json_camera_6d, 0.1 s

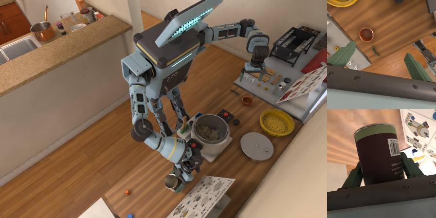R 54 413 1059, -53 79 32, 49 59 -65, 74. L 558 -191 1241, 7 62 78, -100 1 8, 107. Base. Camera 1209, -7 -61 -79
{"right": {"position": [0.054, 0.413, 1.059], "rotation": [0.696, 0.189, 0.693, 0.486, 0.586, -0.648], "gripper": 0.074}, "left": {"position": [0.558, -0.191, 1.241], "rotation": [-0.045, 0.786, -0.616, -0.996, 0.008, 0.083], "gripper": 0.107}, "base": [0.000, 0.000, 0.000]}

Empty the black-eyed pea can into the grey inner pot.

{"right": {"position": [0.023, 0.448, 1.058], "rotation": [0.490, 0.252, 0.834, 0.626, 0.564, -0.538], "gripper": 0.069}, "left": {"position": [0.558, -0.191, 1.241], "rotation": [-0.045, 0.787, -0.616, -0.997, 0.007, 0.083], "gripper": 0.107}, "base": [0.000, 0.000, 0.000]}
